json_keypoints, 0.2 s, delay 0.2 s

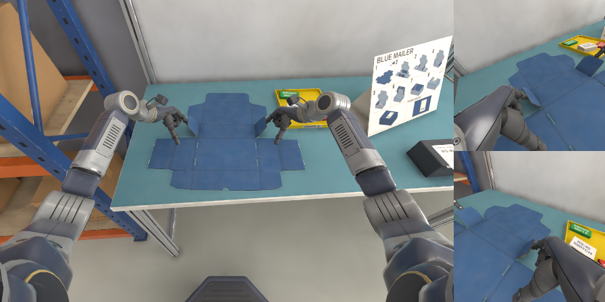R 632 -166 964, -16 44 -89, 98 18 -8, 68, tips 15 -8 124, 15 105 124, 6 43 75, -10 40 66, -22 39 60. L 631 168 965, -15 -43 -89, -98 18 8, 66, tips 15 9 124, 14 -102 125, 6 -44 74, -10 -40 66, -21 -39 60. Base. Head 0 52. Camera 110 0 1508, 62 0 -79, 0 -100 0
{"right": {"points": [650.9, -218.3, 1070.3, 589.2, -173.7, 967.6, 675.2, -157.6, 960.5], "thumb": [15.2, -8.3, 124.0], "index": [15.2, 105.5, 123.8], "middle": [6.0, 43.4, 74.5], "ring": [-10.1, 40.1, 66.1], "little": [-21.6, 38.8, 60.0]}, "left": {"points": [648.5, 219.7, 1072.0, 588.2, 175.9, 968.5, 673.0, 160.5, 961.7], "thumb": [15.1, 8.8, 124.1], "index": [14.4, -101.7, 124.9], "middle": [6.0, -43.7, 74.3], "ring": [-9.8, -40.0, 66.1], "little": [-21.5, -39.1, 59.9]}, "base": [0.0, 0.0, 0.000], "head": [0.003, 0.903]}

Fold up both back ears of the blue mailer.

{"right": {"points": [652.1, -213.9, 1072.5, 589.9, -170.3, 969.9, 675.2, -152.9, 962.7], "thumb": [15.1, -8.3, 124.0], "index": [16.4, 103.9, 123.6], "ring": [-10.2, 40.2, 66.2], "little": [-21.0, 38.7, 60.2]}, "left": {"points": [649.4, 215.8, 1074.0, 587.5, 172.1, 971.1, 673.2, 155.1, 964.1], "thumb": [15.2, 9.0, 124.1], "index": [16.2, -104.5, 124.5], "middle": [6.0, -43.7, 75.1], "ring": [-9.8, -40.0, 65.4], "little": [-21.4, -39.1, 60.3]}, "base": [0.0, -0.1, 0.000]}
